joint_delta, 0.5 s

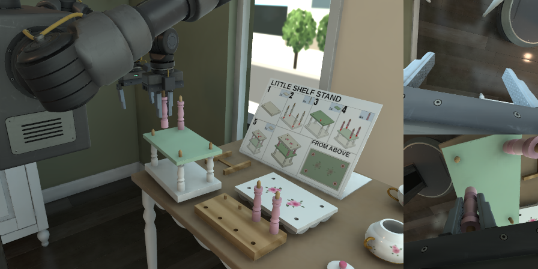R joints 113 -2 -105 108 -68 18 -65, 421 10 231, 0 0 -100, 100 -8 0, 21. L joints 106 52 -115 106 -65 12 -126, 500 337 162, 0 -20 -98, -100 0 0, 110. Torso joints 738. Base. Camera -86 -838 567, 56 73 -38, 80 -60 1

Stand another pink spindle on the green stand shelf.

R499428513434494518516480 B500500500
